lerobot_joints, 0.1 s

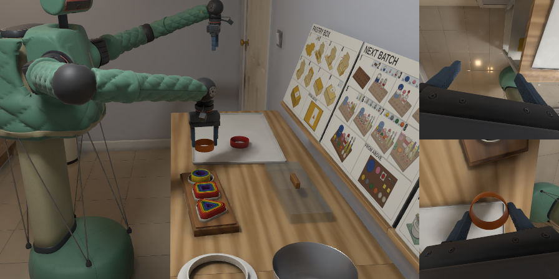R joints 107 55 -114 114 -85 77 -52, 705 -275 102, 0 0 -100, -95 -32 0, 72. L joints 99 82 -78 106 -83 109 -155, 630 608 315, 0 0 -100, 0 -100 0, 110. Torso joints 603. Base. Camera 929 -1704 704, -13 92 -38, 99 14 0
{"right_j1.pos": 107.4, "right_j2.pos": 54.7, "right_j3.pos": -113.7, "right_j4.pos": 114.2, "right_j5.pos": -84.9, "right_j6.pos": 77.1, "right_j7.pos": -51.6, "right_grip.pos": 66, "left_j1.pos": 99.1, "left_j2.pos": 81.9, "left_j3.pos": -78.3, "left_j4.pos": 105.8, "left_j5.pos": -83.1, "left_j6.pos": 109.2, "left_j7.pos": -154.8, "left_grip.pos": 100, "t1.pos": 603.2, "forward.pos": 0.0, "left.pos": 0.0, "turn_left.pos": 0.0}

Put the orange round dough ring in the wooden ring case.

{"right_j1.pos": 107.9, "right_j2.pos": 59.2, "right_j3.pos": -114.3, "right_j4.pos": 112.9, "right_j5.pos": -85.3, "right_j6.pos": 78.3, "right_j7.pos": -57.1, "right_grip.pos": 57, "left_j1.pos": 99.1, "left_j2.pos": 81.9, "left_j3.pos": -78.4, "left_j4.pos": 105.7, "left_j5.pos": -83.1, "left_j6.pos": 109.2, "left_j7.pos": -154.8, "left_grip.pos": 100, "t1.pos": 602.9, "forward.pos": 0.0, "left.pos": 0.0, "turn_left.pos": 0.0}
